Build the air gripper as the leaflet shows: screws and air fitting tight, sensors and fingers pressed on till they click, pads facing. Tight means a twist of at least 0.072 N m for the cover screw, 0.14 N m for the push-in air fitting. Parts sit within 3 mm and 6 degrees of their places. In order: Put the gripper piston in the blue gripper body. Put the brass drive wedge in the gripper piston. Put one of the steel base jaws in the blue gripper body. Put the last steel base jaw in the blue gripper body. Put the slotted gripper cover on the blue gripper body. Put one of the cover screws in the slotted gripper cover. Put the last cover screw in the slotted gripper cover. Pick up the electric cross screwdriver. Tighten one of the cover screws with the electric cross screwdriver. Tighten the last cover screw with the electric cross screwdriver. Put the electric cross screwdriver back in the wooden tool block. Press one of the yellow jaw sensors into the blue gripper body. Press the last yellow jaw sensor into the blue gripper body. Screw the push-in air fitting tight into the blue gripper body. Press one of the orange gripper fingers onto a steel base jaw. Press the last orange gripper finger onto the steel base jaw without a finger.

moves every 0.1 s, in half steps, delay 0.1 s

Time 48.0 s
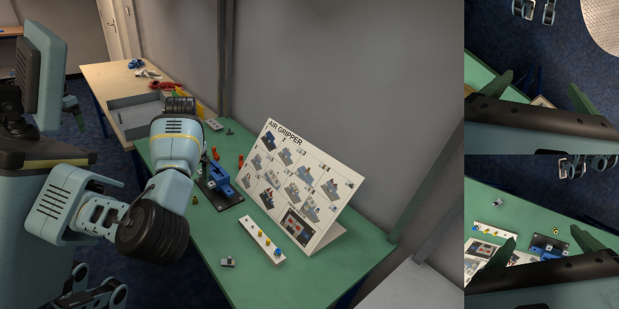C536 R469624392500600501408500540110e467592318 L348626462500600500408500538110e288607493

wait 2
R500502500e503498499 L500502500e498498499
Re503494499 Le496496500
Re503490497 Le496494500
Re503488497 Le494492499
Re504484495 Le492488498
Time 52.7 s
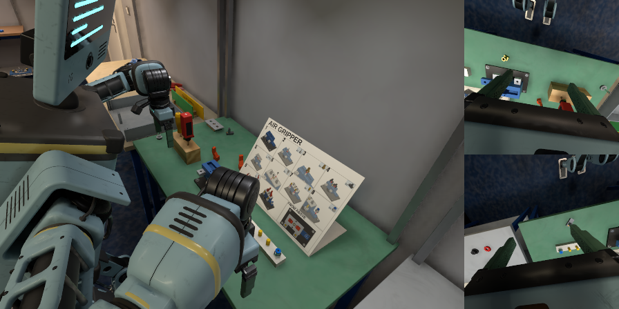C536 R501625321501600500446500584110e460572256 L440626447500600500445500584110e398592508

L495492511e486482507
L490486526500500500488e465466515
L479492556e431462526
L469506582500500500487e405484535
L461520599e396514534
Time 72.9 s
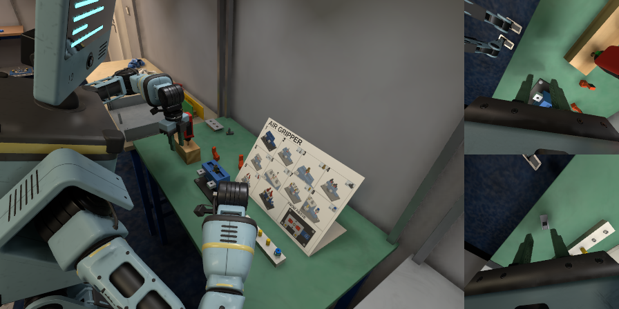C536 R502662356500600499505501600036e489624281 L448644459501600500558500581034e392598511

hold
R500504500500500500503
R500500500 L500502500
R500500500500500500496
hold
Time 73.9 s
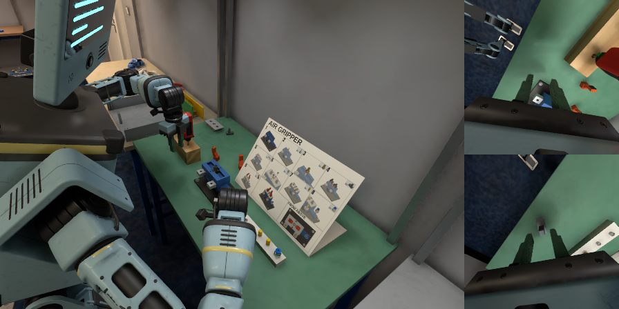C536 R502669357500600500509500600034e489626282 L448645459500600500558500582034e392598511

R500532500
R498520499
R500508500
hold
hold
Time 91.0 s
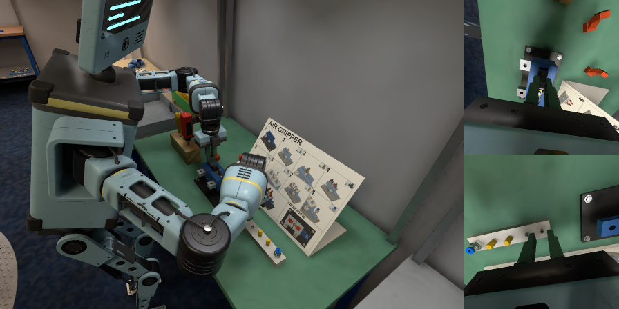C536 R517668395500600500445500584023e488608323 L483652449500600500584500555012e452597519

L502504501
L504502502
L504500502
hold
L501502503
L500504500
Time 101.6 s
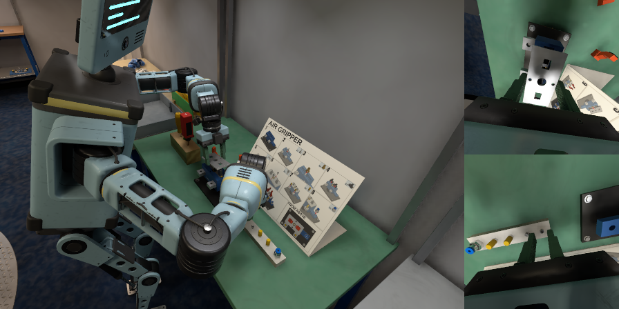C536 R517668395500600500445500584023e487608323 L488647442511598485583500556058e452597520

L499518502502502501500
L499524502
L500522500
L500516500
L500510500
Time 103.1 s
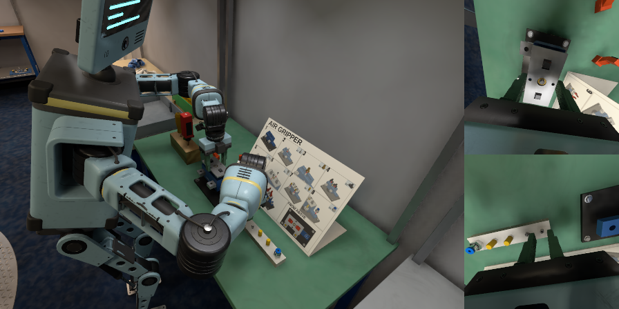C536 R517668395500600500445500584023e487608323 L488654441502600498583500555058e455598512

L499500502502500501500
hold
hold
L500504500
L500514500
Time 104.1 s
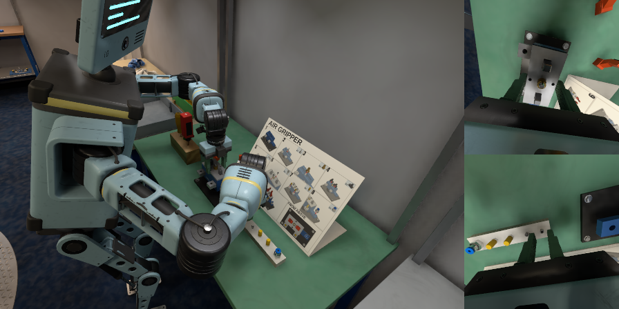C536 R517668395500600500445500584023e487608323 L488657442500600500583500555058e455600511

L500502500500500500514
hold
hold
L500500500
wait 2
R502514501 L500486500
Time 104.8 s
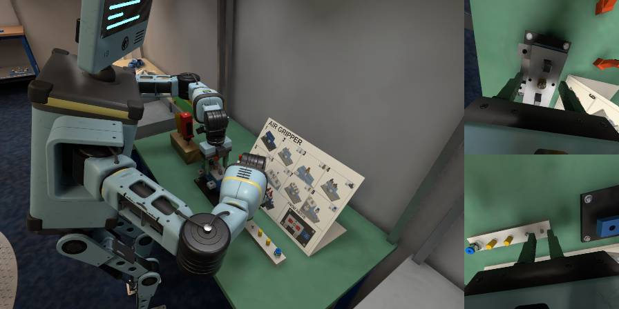C536 R517668395500600500445500584023e487608323 L488657442500600500583500555072e455600511

R501528503 L499468502
R501532503 L494438508e498460510
R499524502500500500477 L488416517e493448519
R500512500 L478406534e487448534
L466412550500500500503e479454550
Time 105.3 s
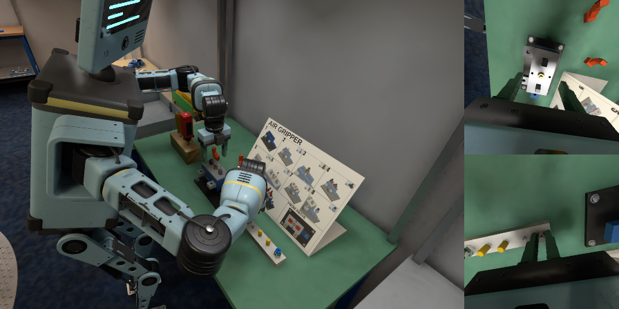C536 R517674395499600500445500584009e488610324 L486643444501600500583500556072e454593513

L457420564
L453428573502500501494
L448438580
L444448584499500502494
L441458590e434470582
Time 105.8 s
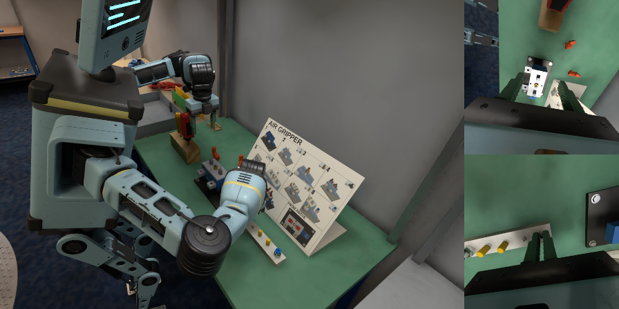C536 R517674395500600500445500584008e488611324 L472622465501600499583500556068e443582535

L440466591e421458580
L439476591e417472576
L439484589502502501500
L448500580501502503503
L458512562
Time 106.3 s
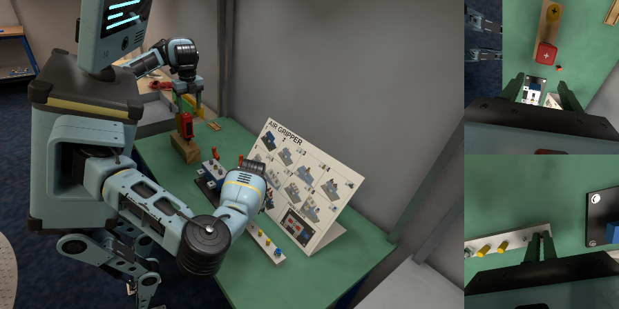C536 R517674395500600500445500584008e488610324 L458616486501600500584499555068e426577552

L474518537501500503496
L490518517
L497512505
L499506502
hold
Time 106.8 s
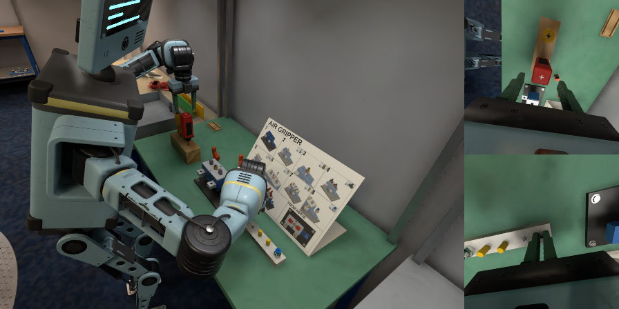C536 R517674395500600500445500584008e488610324 L453619494500600500584500555066e417581559

hold
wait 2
R500490500
R499476502
R497452505
R492438514
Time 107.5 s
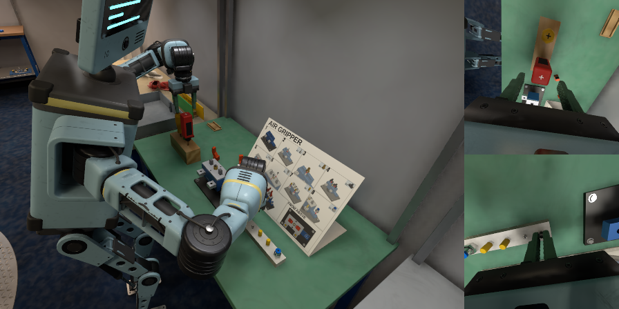C536 R517671395500600500445500584008e488610324 L453620494500600500584500555066e417581559

R481422536
R471412559
R461418579
R454432591e541474578
R448446599
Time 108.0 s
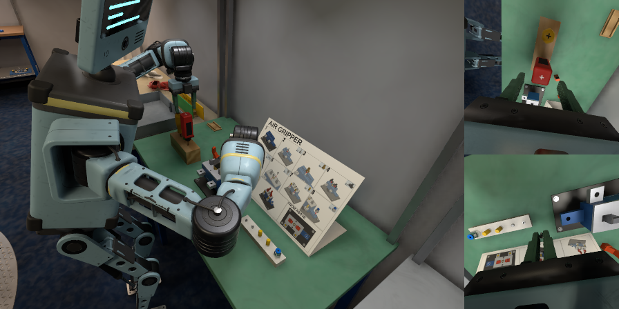C536 R510650410500600500445500584008e493604332 L453620494500600500584500555066e417581559

R446458603
R444474607499502502500
R447490606
R454516591
R464534569
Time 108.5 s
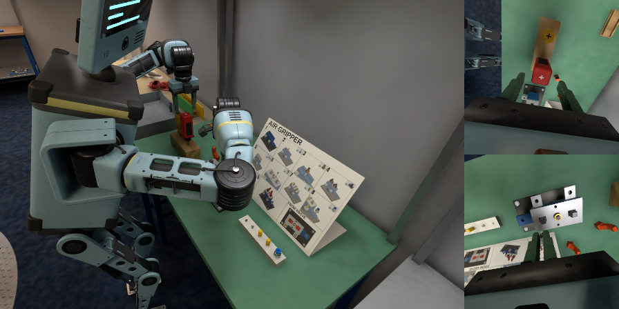C536 R496642438499600499446500584008e502601359 L453620494500600500584500555066e417581559

R480538539
R491532516
R498518504
hold
hold
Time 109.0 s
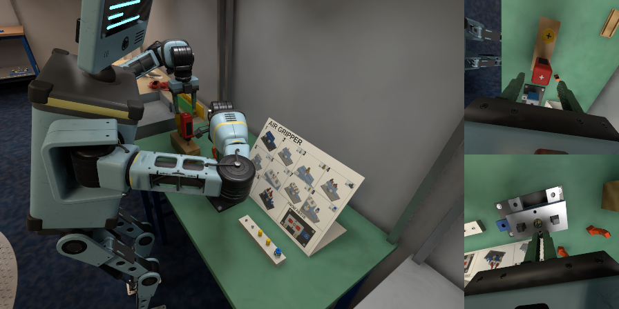C536 R492650445499600500446500584008e503605369 L453620493500600500584500555066e417581559

hold
R503508499
R503516497
R503518497
R503514499
hold
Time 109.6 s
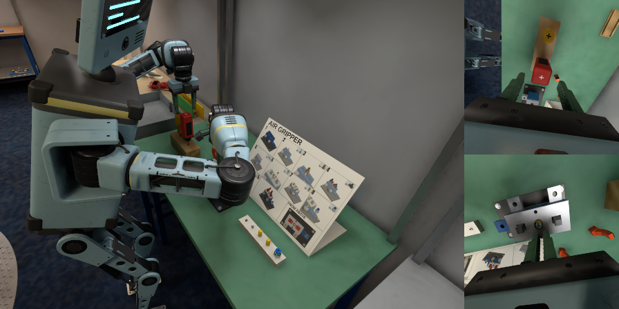C536 R493653445499600500446500584008e503606368 L453620494500600500584500555066e417581559

R500502500
hold
hold
R499506502
R499510502
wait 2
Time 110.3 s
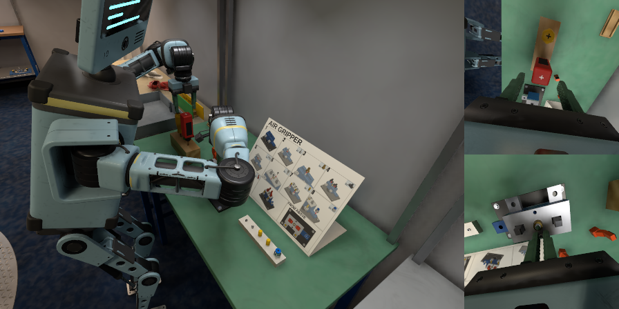C536 R492654445499600500446500584008e502607369 L453620494500600500584500555066e417581559

R500504500500500500515
R500504500500500500512
hold
hold
hold
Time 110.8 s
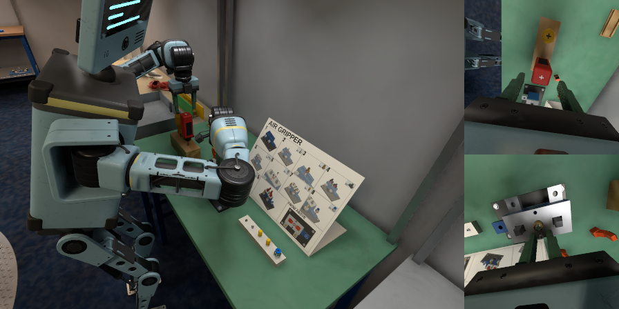C536 R492655445499600500446500584020e502607368 L453620494500600500584500555066e417581559

hold
hold
R500484500
R503466495
R516448470
R531444442500498500504
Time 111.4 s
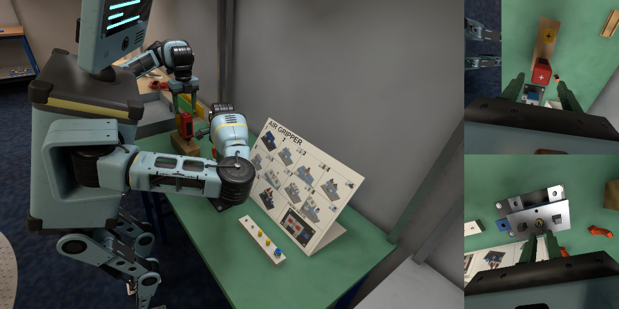C536 R493650444499600500446500584020e503606368 L453620494500600500584500555066e417581559

R545462415
R553490399e485486398
R556512392
R554522393
R554532397
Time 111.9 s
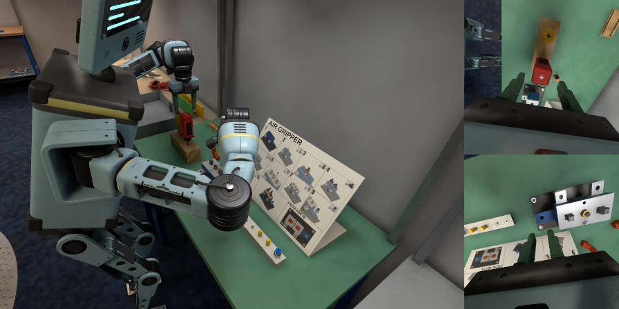C536 R507646416499600500445499584024e497602340 L453620494500600500584500555066e417581559

R553542399
R551554403
R547560412501500498500
R537564429
R526564448
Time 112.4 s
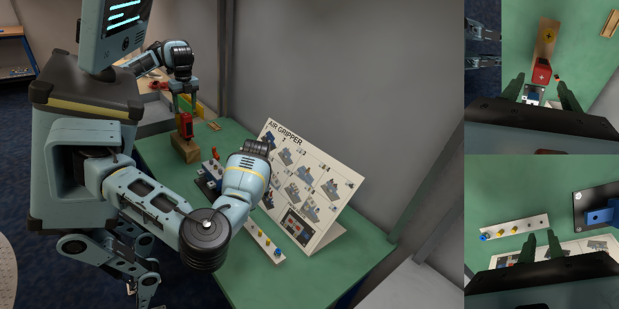C536 R520660392499600501445499584024e487606321 L453620493500600500584500555066e417581559

R515550472
R505534489
R501516498
hold
hold
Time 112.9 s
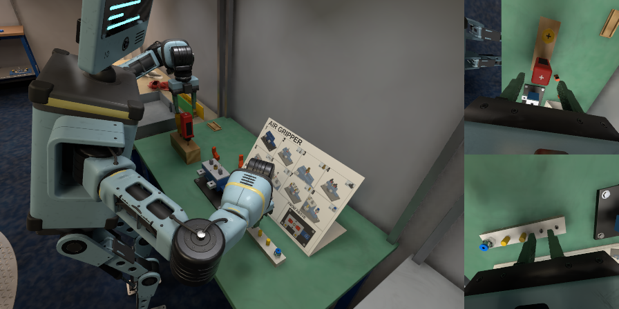C536 R522668388500600500445499584024e485608319 L453620494500600500584500555066e417581559

R502514501
R502530501e503502503
R500532500
R500522500
R498512499
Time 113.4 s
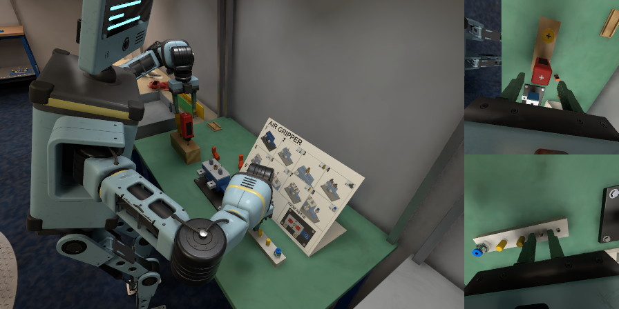C536 R522673388500600500445500584024e485609320 L453620494500600500584500555066e417581559

hold
hold
R500500500500500500476
hold
hold
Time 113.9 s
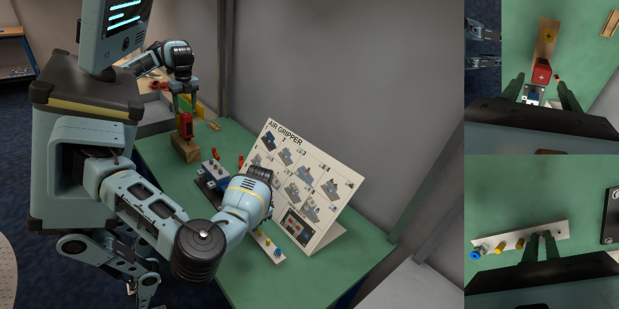C536 R522674388500600500445500584009e485609320 L453620494500600500584500555066e417581559

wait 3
R500490500
R499476502
R497456505
R491446509
R479430528
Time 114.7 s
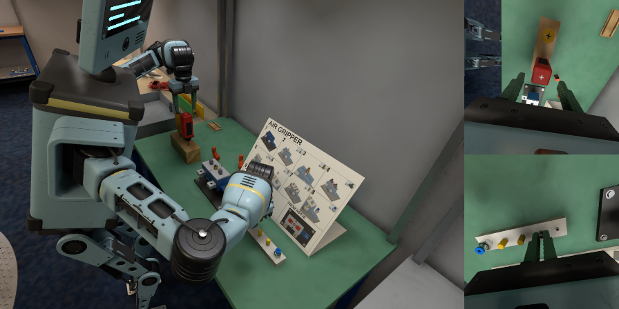C536 R521668389500600500445500584008e485607320 L453620494500600500584500555066e417581559

R465420548
R450424565
R441434576
R436444583
R432454585499500502500e538482575
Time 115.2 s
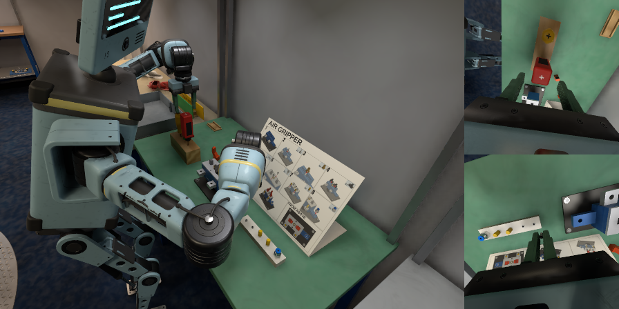C536 R511650402500600501445500584008e491603327 L453620494500600500584500555066e417581559

R430466589
R430476591
R428490590499502502500
R430502589
R442522574500500500500
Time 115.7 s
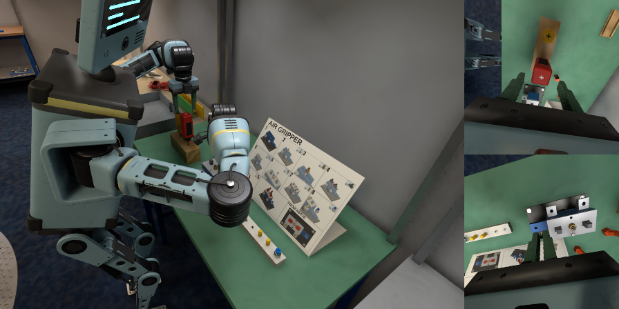C536 R493642426500600500446500584008e501601350 L453620494500600500584500555066e417581559

R457536555
R475536530
R491528511
R499516502
hold
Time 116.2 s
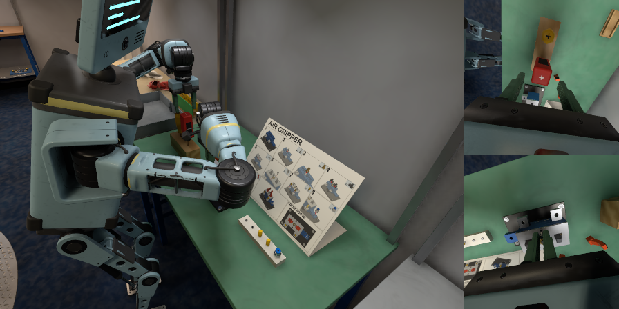C536 R483649439500600500446500584008e503605365 L453620494500600500584500555066e417581559

hold
hold
R500508500
R503514499
R503516499e500500500
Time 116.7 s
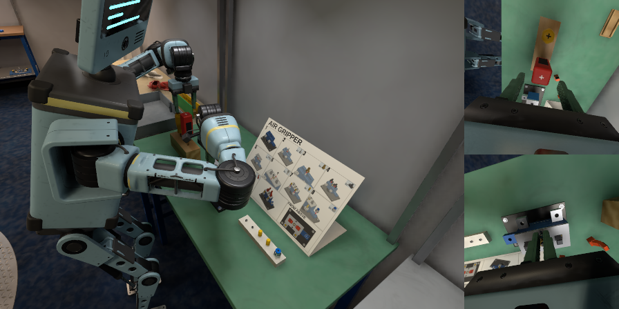C536 R483651439500600500446500584008e502606365 L453620494500600500584500555066e417581559

R502514501
hold
R500502500
hold
hold
R500504500
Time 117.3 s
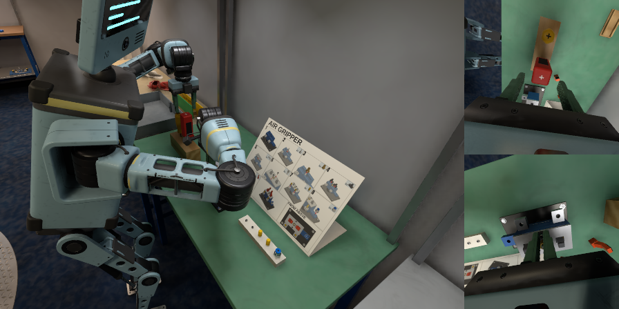C536 R483653439500600500446500584008e502606364 L453620494500600500584500555066e417581559

R500508500
hold
R500502500
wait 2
R500502500500500500514
R500502500500500500512
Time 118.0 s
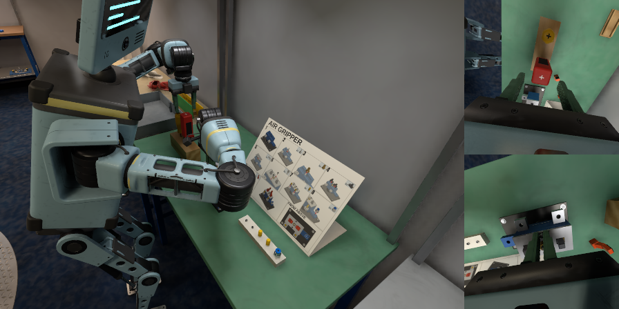C536 R483654439500600500446500584008e502607364 L453620494500600500584500555066e417581559

hold
hold
hold
hold
R500486500 L501516498
R503470497 L504536495
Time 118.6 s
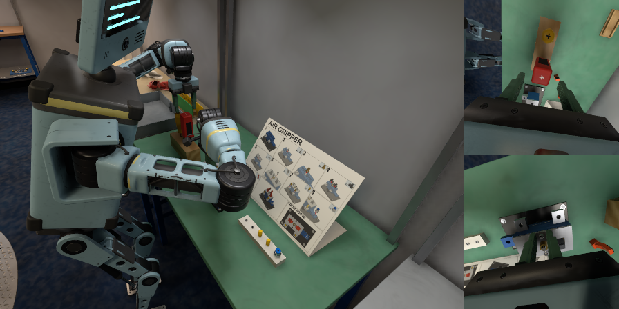C536 R483654439500600500446500584020e502607364 L453620494500600500584500555066e417581559

R519454478 L503554497
R537448453500500500505 L501564498
R552462429 L499568497e497530505
R563484416 L501562498
R568502410 L500546500
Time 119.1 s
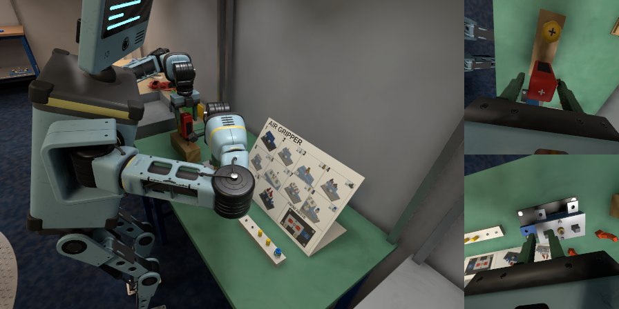C536 R492644427500600500446500584025e502601354 L454636493499600500584500555066e417588560

R568512410 L500528500498500499460
R567520412 L500514500501500498460
R567524412 L500504500501500498460
R567528412500500500504e462498430 L500500500500500500460
R566532414 L502500501500500500490
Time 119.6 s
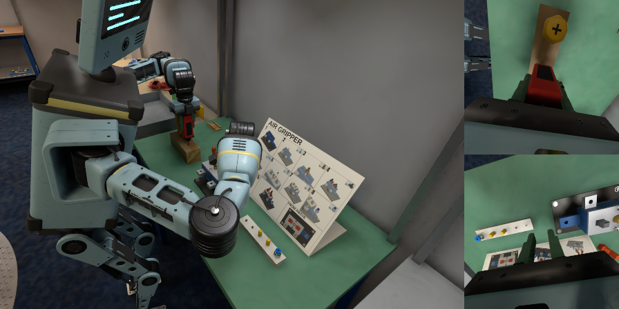C536 R510648403499600500446500584025e493602330 L454641493500600500584500555042e417592560

R564538417501498498500 L500500500500500500490
R560544422 L500500500500500500490
R551544433
R539542449
R524534471
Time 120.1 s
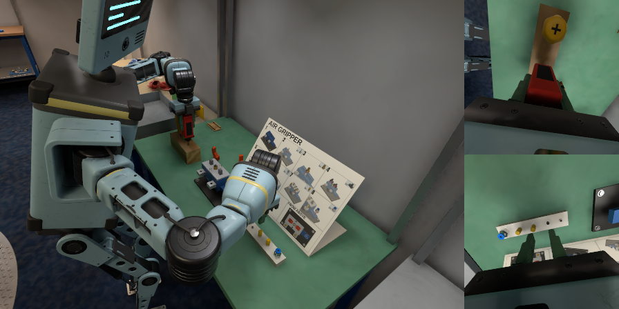C536 R526660381499600500445499583029e483604316 L454641493500600500584500555042e417592560

R510524487498502499503
R503514495
R501506498500500500496
R500500500
hold
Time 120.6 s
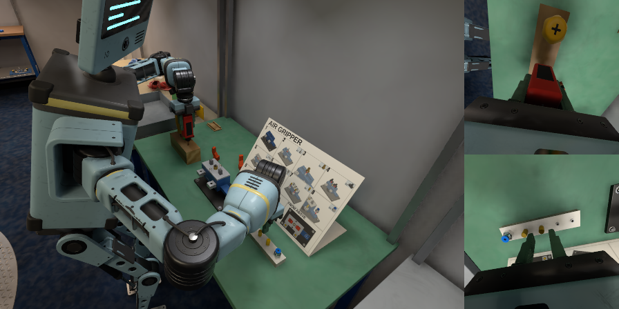C536 R527664379499600500445500584028e483605316 L454641493500600500584500555042e417592560

hold
hold
L500484500
L500466500
L502446501
L500434500
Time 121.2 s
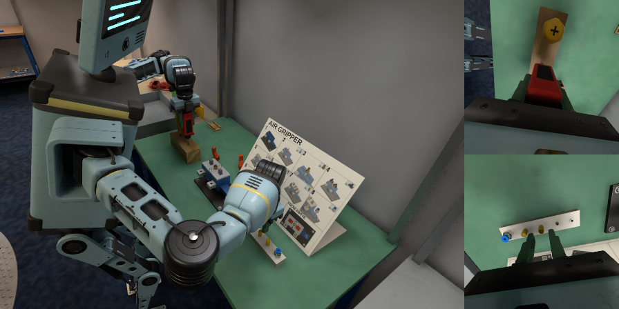C536 R527663380500600500445500584028e483605316 L454636493500600500584500555042e417591560

L500428500
L501428498501498498500
L509424484500486500500e515450481
L518422466500472500500e530442468
L534432441500452500500e552444449
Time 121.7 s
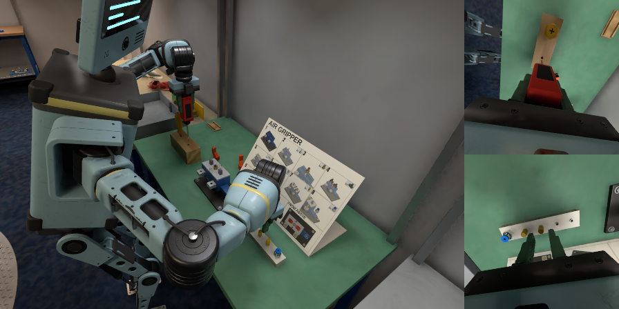C536 R527663380500600500445500584028e483605316 L455617491500600500579500561042e419580558

L546448418500432500500e564442433
L553464403500422500500e569442417
L555476400500418500500e563450410
L555484400500416500500e557454405
L555492400498416499500
